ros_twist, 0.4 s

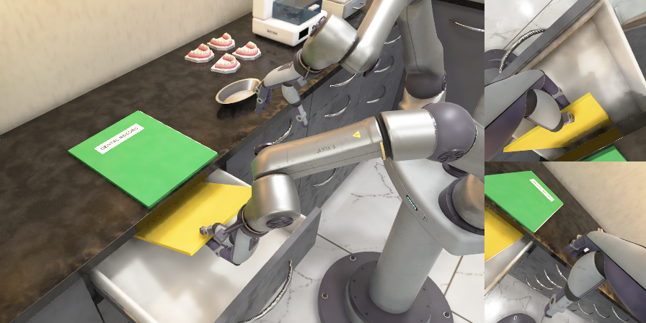R 501 -18 1034, -12 -2 -99, 70 -71 -7, 106, tips 16 -12 136, 28 115 137, 5 116 138, -18 116 134. L 701 229 907, 63 -66 -41, 29 -29 91, 3, tips 17 -38 137, 23 -56 138, 5 -57 137, -12 -58 133. Camera 698 764 1592, -10 -74 -66, -99 13 0

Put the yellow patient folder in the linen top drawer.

right_twist: {linear: {x: 0.000, y: 0.000, z: 0.000}, angular: {x: 0.00, y: 0.00, z: 0.00}}
right_gripper: {position: 0.106}
right_thumb: {thumb_x: 0.000, thumb_y: 0.000, thumb_z: 0.000}
right_index: {index_x: 0.000, index_y: 0.000, index_z: 0.000}
right_middle: {middle_x: 0.000, middle_y: 0.000, middle_z: 0.000}
right_ring: {ring_x: 0.000, ring_y: 0.000, ring_z: 0.000}
left_twist: {linear: {x: 0.028, y: -0.028, z: -0.144}, angular: {x: 0.23, y: 0.19, z: -0.02}}
left_gripper: {position: 0.000}
left_thumb: {thumb_x: 0.000, thumb_y: 0.000, thumb_z: 0.000}
left_index: {index_x: 0.000, index_y: 0.000, index_z: 0.000}
left_middle: {middle_x: 0.000, middle_y: 0.000, middle_z: 0.000}
left_ring: {ring_x: 0.000, ring_y: 0.000, ring_z: 0.000}
